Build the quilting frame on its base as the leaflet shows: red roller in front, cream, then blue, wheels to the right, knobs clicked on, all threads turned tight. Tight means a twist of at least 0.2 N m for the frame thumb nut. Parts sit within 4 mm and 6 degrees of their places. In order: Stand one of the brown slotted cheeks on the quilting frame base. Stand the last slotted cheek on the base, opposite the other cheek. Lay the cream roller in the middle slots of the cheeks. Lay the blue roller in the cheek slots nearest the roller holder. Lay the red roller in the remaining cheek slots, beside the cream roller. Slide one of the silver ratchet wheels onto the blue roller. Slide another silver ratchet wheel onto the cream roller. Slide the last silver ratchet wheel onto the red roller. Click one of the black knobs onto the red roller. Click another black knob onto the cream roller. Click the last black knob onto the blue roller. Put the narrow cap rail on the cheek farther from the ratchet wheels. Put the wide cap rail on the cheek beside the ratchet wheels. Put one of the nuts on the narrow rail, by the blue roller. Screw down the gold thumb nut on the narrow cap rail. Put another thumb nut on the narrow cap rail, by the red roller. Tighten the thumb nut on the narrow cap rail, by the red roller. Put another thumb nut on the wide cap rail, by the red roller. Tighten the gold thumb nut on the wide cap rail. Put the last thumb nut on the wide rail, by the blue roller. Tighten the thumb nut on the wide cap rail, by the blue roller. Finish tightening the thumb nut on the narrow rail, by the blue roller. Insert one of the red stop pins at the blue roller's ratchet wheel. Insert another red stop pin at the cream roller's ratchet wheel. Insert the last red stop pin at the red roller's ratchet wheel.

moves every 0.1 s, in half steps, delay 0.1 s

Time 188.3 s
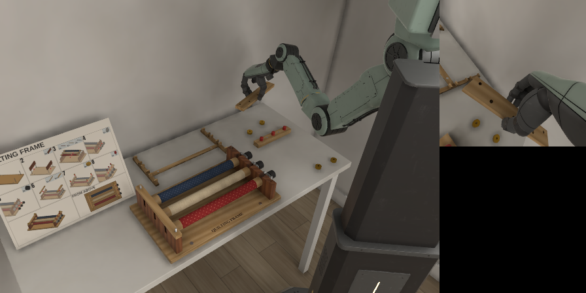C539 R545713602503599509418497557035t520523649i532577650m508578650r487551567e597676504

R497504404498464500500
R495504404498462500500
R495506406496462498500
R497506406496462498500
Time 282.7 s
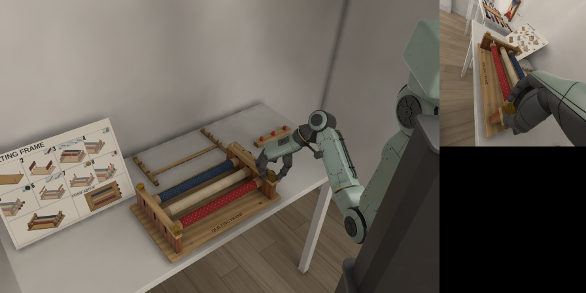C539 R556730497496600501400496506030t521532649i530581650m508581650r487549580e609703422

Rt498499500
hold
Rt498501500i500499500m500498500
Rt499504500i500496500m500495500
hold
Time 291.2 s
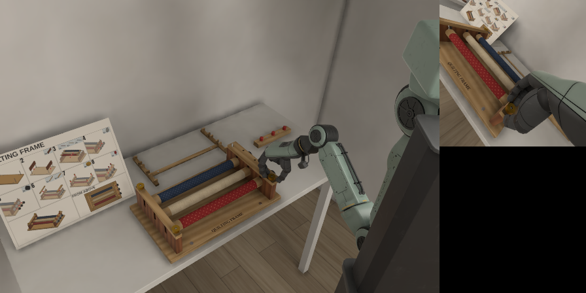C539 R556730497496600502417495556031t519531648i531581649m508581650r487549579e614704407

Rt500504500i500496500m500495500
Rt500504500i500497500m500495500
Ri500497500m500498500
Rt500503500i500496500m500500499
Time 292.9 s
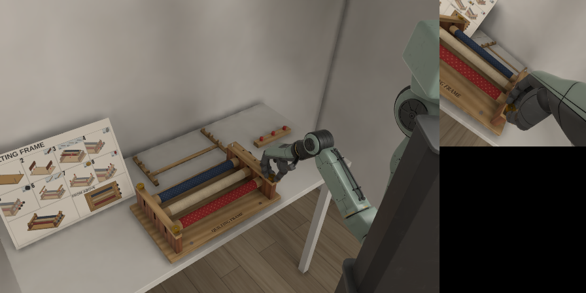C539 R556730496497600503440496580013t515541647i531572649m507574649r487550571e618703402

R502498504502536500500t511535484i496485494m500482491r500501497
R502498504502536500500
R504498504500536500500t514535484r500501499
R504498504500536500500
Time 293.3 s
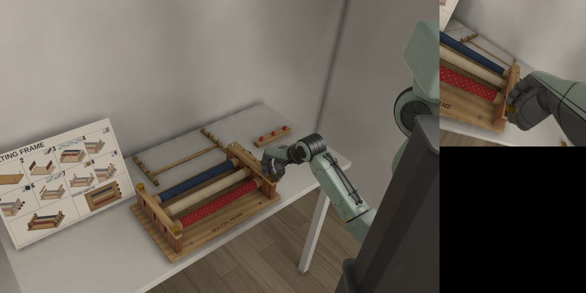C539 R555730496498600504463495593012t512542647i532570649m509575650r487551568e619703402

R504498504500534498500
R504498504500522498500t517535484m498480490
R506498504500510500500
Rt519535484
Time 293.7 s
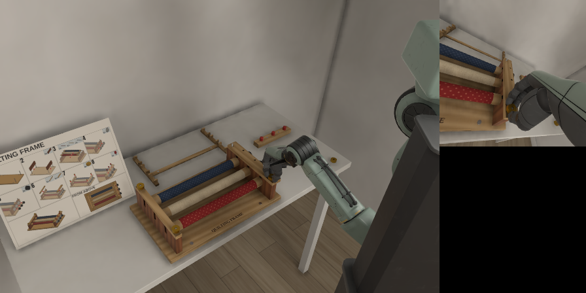C539 R555730496499600505480495598012t511542647i532570648m509575650r487551568e619703403

hold
R506498504500506498500
R506498504500514498500t520535484m497479490
R506498504498524500500
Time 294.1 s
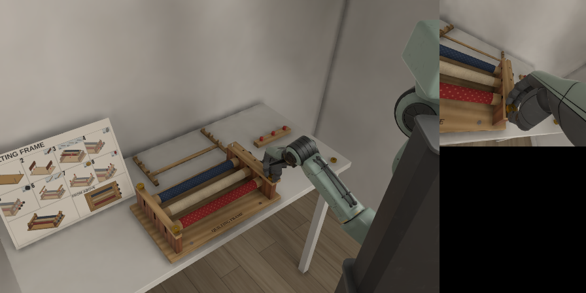C539 R555730496499600505483495598012t512542647i532570648m509575649r487551568e619704404

R506498504498530500500t521536484m498479490
R506498504500530498500
R506498504500520498500
Rt523536483i496485494m500480490
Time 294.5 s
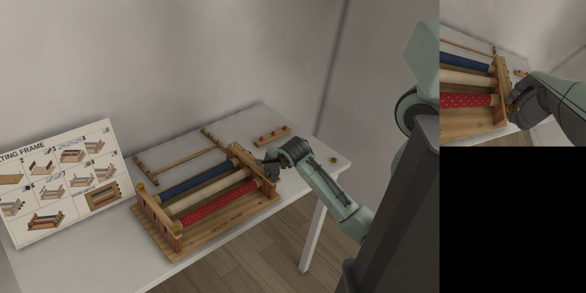C539 R555730496500600505499495600012t512541647i532570648m506575649r487551568e618704406

hold
hold
Rt513519494i497493497m501490496
Rt499500500i499500500m501500500
Rt500499500i500501500
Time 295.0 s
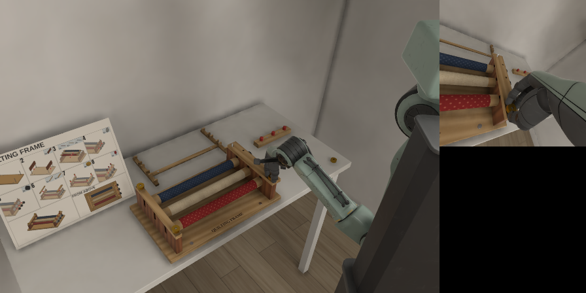C539 R555730496500600504501496600012t512541647i532570649m506575649r487551568e617704407

Ri500501500m500501500
Rt501501500i500500499
R502500498t500500499i500500499m499502500
Rt501496500i499504500m499505500r500500501
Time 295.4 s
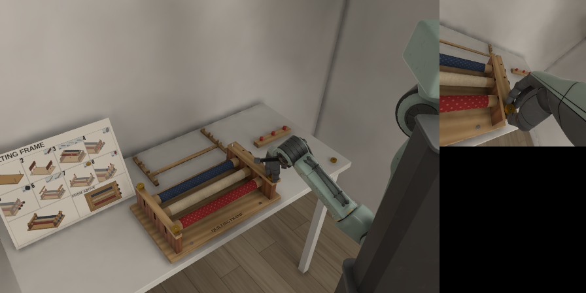C539 R556730497500600504503496600017t512538648i533573649m507576650r487551568e617704407

Rt504490500i500510500m500509500r500498505
Rt506490501i500513501m501508500r500499506
Rt505494501i499508501m502504500r500499506
Rt504498501i498502501r500499506
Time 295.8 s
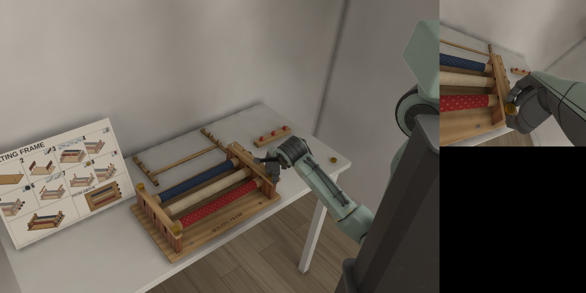C539 R556730497500600504503496600034t515530648i532582649m506584650r487550572e617704407

Rm501499500r500499506
R500488500r500499504
R500468500i500499500r500499502
R510460510500492500500
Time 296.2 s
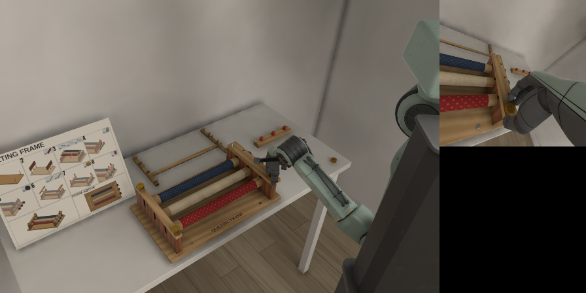C539 R556729497500600504503496600037t519528649i531584650m508584650r487549579e617704407

R531468523500480500500r500500501
R547486536500476500500
R559506542498476500500
R564520546498476500500
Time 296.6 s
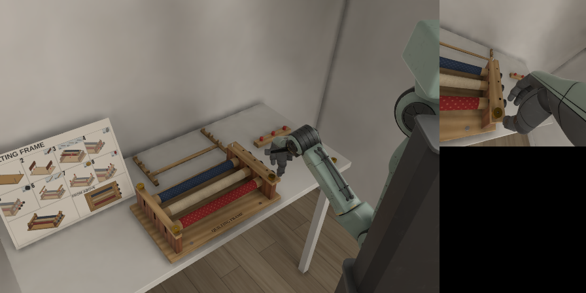C539 R562723501500600504491496600036t519528649i531584650m508584650r487549580e616704407

R564524548500478500500
R564524548502478500500
R564524548502478500500
R568524552502476500500
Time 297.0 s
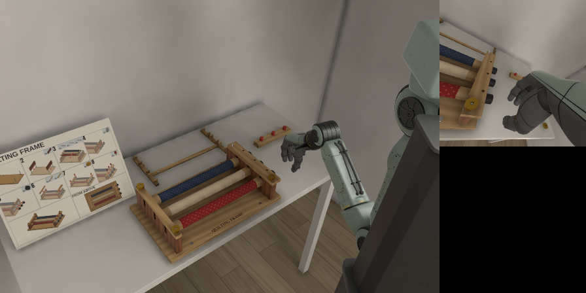C539 R576728512499600503473497596036t519528649i531584650m508584650r487549580e614704407

R572526556500474498500
R578530557500472498500
R582530559500472498500
R584530561500470498500
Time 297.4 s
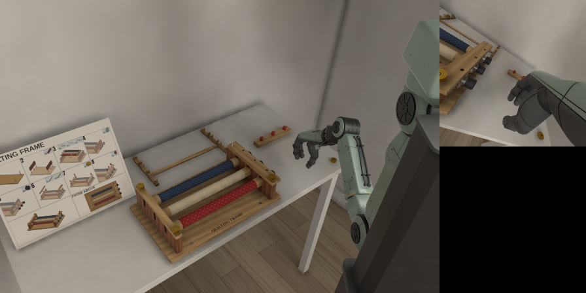C539 R591734524498600502454497589036t519528649i531584650m508584650r487549580e612704416

R584530563500470498500
R584530563500470498500
R582530563500470498500
R578528559500472498500
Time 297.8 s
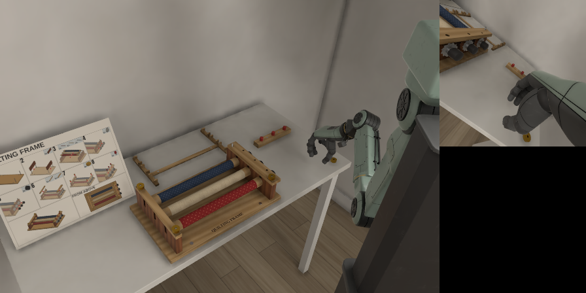C539 R610741538498600501435498576036t519528649i531584650m508584650r487549580e617701435

R574526556500474500500
R566522548500478500500
R555518540502482498500
R533510525502488498500
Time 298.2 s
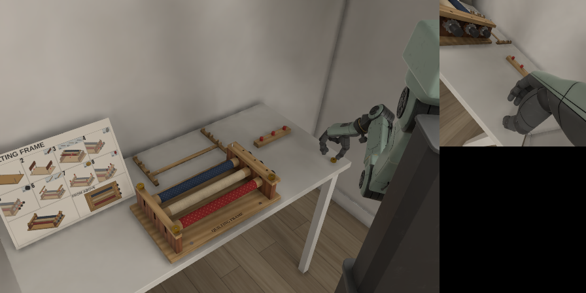C539 R626747550498600500421498561036t519528649i531584650m508584650r487549580e627694454

R512502508
hold
hold
R498518500
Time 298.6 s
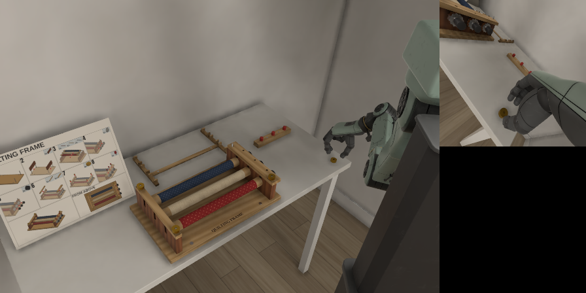C539 R631748553498600501417498556036t519528649i531584650m508584650r487549580e630690459

R498536500
R498540498500500498500
R498536498
R498522498
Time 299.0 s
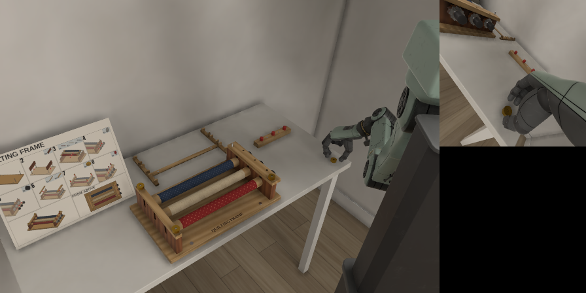C539 R630754553499600501417499556036t519528649i531584650m508584650r487549580e630691459

R500506500
hold
hold
Rt500503500i500497500m500497500
Rt500505500i500495500m500496500
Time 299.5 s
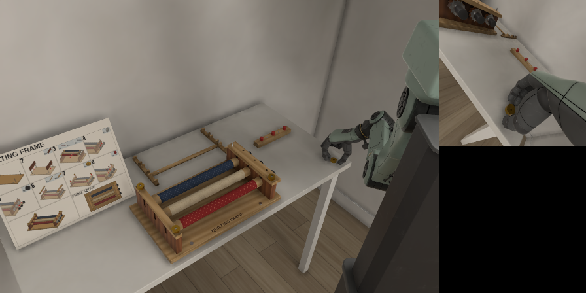C539 R630757553499600501417499556036t520528649i531584650m508584650r487549580e630691459

Ri500495500m500495500
Rt500505500i500495500m500495500
Rt500505500i500495500m500496500
Rt500505500i500495500m500495500
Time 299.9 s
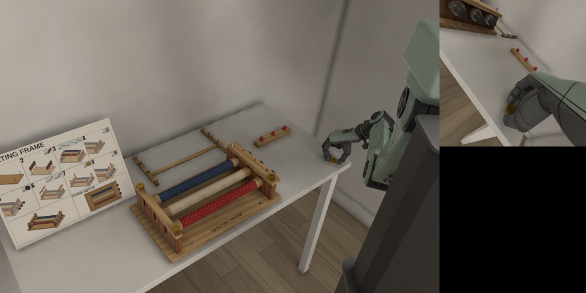C539 R630757553499600501417499556026t520533649i531577650m508578650r487549580e630691459

Rt500505500i500495500m500495500
Rt500505500i500495500m500495500
Rt500501500i500494500m501500500
Rt500507498i499497499m500498499r500500499
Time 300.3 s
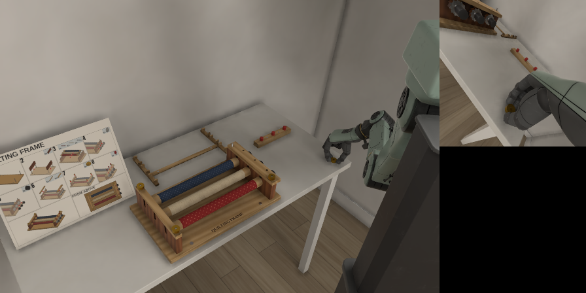C539 R630757553499600501417499556018t520536649i531572651m508573650r487549580e630691459

Rt501517495i499494497m500494497r500500497
Rt502526491i498491495m499489495r500500496
R500490500t503526491i498489496m499488495
R498468500i498488496r500500497
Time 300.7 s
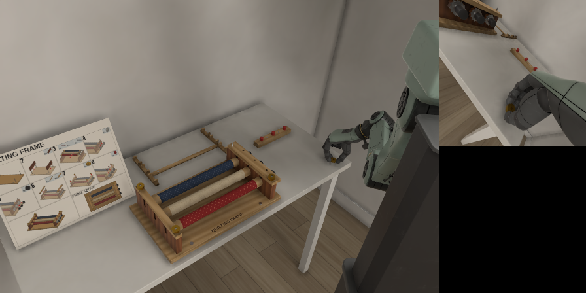C539 R630757553499600501417499556015t519539648i531572649m508573649r487549577e630691459

R480452499r500500497
R450452496500498500500i497487496m499488495r500500497
R424460493r500500497
R410468491500498500500r500501497
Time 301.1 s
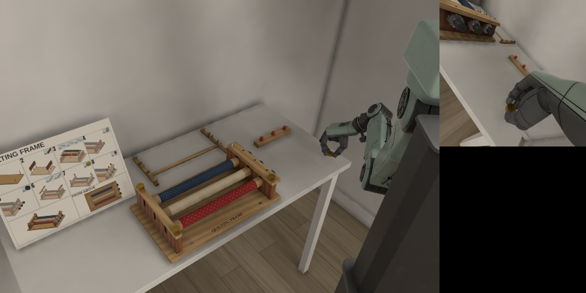C539 R621746552500600501417499556014t519539648i531572650m507573649r487549573e625693456

R404472491500496502500
R402472491i498487495r500501497
R402472491
R404472489500498502500
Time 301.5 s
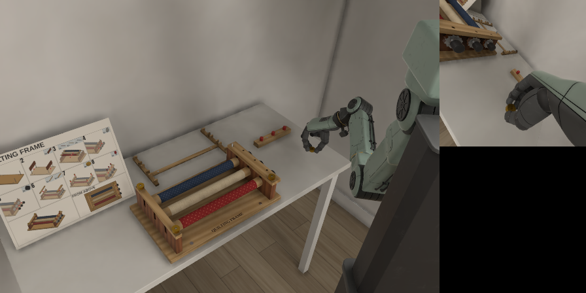C539 R602741550499600501416499554014t519539648i531572650m507572649r487550570e619695453

R404472489r500501498
R402474491500498502500
R402472491
R404472491500496500500
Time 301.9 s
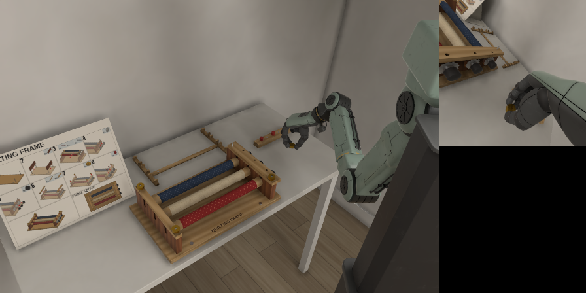C539 R580735548499600501415498553014t519539648i531571650m507572649r487551568e612696451

R404472491
R404472491500498502500
R404472489
R402470489500498502500
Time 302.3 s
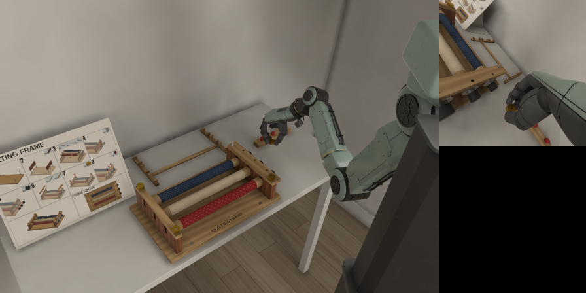C539 R556728546499600501414499552014t519539648i531571650m507572649r487551567e603695453

R402470491
R404472491500498502500
R406474491500496502500
R410474491
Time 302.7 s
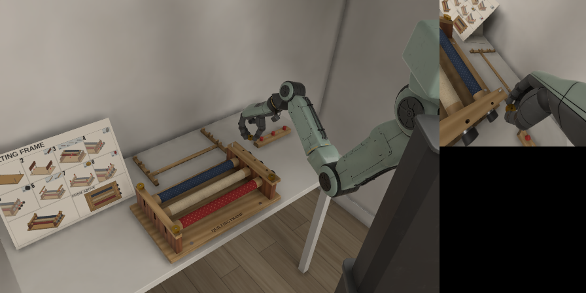C539 R534722543499600501413498550014t519539648i531571650m507572649r487551567e594692456

R426488493
R452512494500498502500
R476524497
R494520500
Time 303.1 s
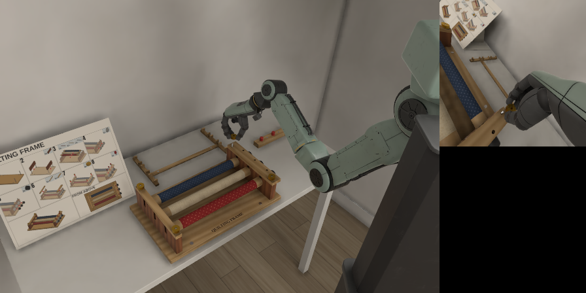C539 R522723542498600501413498549014t519539648i531571650m507572649r487551567e589690458

R502512500
hold
R500500500
hold
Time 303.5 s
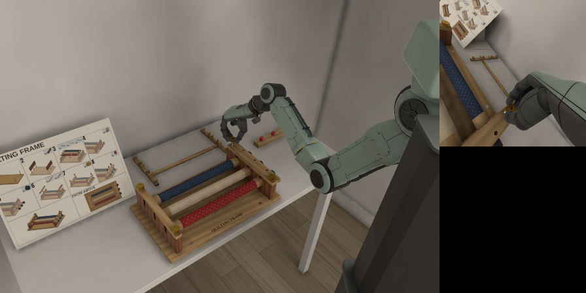C539 R522724542498600501413498549014t519539648i531571650m507572649r487551567e589691457

hold
R502508500
R502516498502500500500
R502518496
R500516498
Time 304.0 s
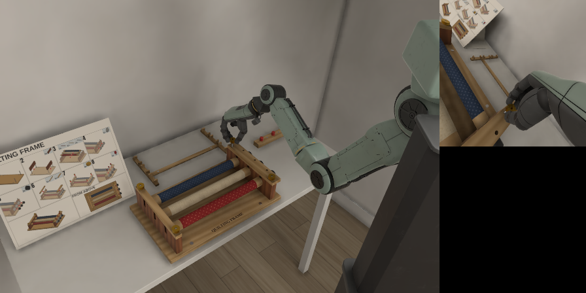C539 R522726542498600502413497549014t519539648i531571650m507572649r487551567e590691456

R500516500
R500514500
R500508500
hold
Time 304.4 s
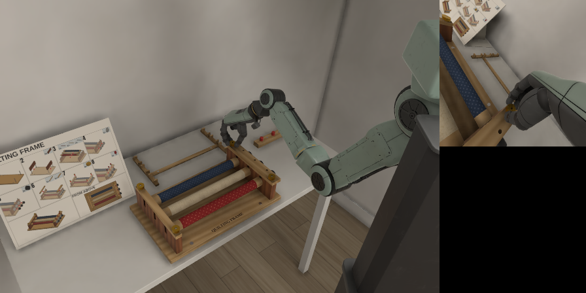C539 R522729542498600502413497549014t520539648i531571650m507572649r487551567e590692455

hold
Rt501512497i499493498m500495498
Rt500501500i500500501m500499500
Rt500499500i500501500m500501500
hold
Rt500500499i500501499m500501499
Rt500500499i500501500m500501500
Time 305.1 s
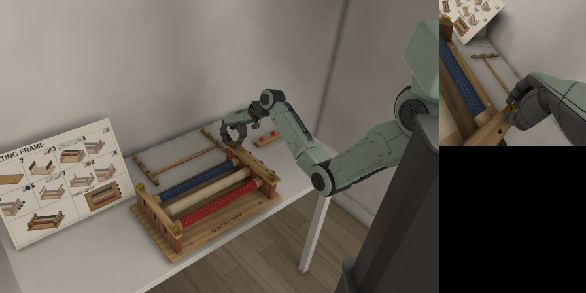C539 R522729542498600502413497549018t519536649i531573650m507573649r487551567e590692455

Rt500496500i500506500m500505500r500500501
Rt500494500i499509500m501508501r500498506
Ri499507500r500497508
Rt500498500i500503500r500497508
